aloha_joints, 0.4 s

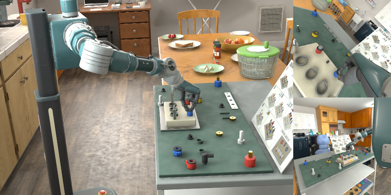R joints 59 97 -80 120 57 -37 41, 435 -385 889, 3 1 -100, 100 0 3, 3, tips 15 35 124, 16 60 125, 7 45 63, -10 42 56, -22 42 50. Torso joints 677. Base. Camera -216 -1800 1548, 29 88 -36, 94 -33 -5
[1.030, 1.695, -1.394, 2.097, 0.997, -0.643, 0.709, 0.03, 0.015, 0.035, 0.124, 0.016, 0.060, 0.125, 0.007, 0.045, 0.063, -0.010, 0.042, 0.056, -0.022, 0.042, 0.050, 0.677, 0.000, 0.000, 0.000]

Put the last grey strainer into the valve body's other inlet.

[1.029, 1.695, -1.394, 2.096, 0.997, -0.643, 0.709, 0.08, 0.015, 0.032, 0.125, 0.016, 0.064, 0.125, 0.007, 0.045, 0.063, -0.011, 0.043, 0.056, -0.022, 0.042, 0.051, 0.677, 0.000, 0.000, 0.000]
